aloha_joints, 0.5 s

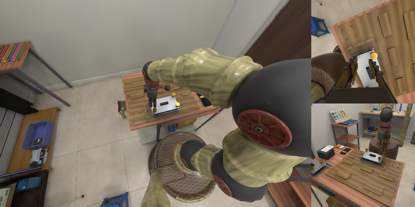R joints -18 -16 29 117 0 49 -56, 385 119 126, 0 0 -100, 96 -27 0, 38. Torso joints 107. Camera 37 179 760, 46 -10 -88, -21 -98 0
[-0.322, -0.279, 0.509, 2.048, 0.001, 0.860, -0.981, 0.29, 0.107]

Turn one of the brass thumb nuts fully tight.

[-0.350, -0.347, 0.510, 2.121, 0.000, 0.854, -1.932, 0.29, 0.107]
